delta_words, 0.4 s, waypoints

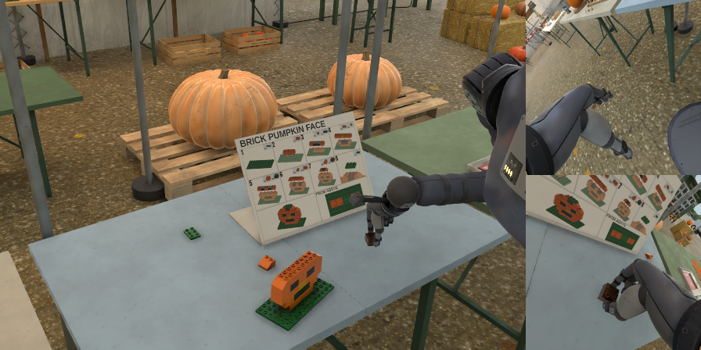R 300 797 1138, 0 100 0, -10 0 99, 14, tips 15 26 124, 15 65 125, 6 44 67, -10 40 60, -21 41 54. L 398 810 509, 6 100 3, 98 -6 17, 96, tips 15 12 123, 21 -106 124, 4 -106 125, -13 -107 122, -28 -104 102. Base. Camera 1676, 1 48 88, 100 -2 0

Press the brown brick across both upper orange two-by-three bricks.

R left 94 up 44 near 69 ccw 23 close 14t504537485i506464483m500500496r500501498l500501498 L right 0 B500500500
